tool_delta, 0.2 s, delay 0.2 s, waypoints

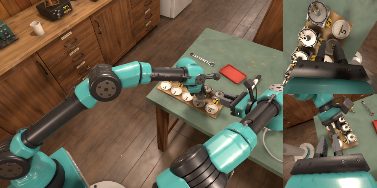R 298 667 443, -59 43 69, 76 0 65, 18. L 238 772 548, 46 87 -16, -35 1 -94, 25. Camera 1692, -7 80 59, 100 9 0

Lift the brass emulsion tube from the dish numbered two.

R501500500500501500500 L486507501495496505500
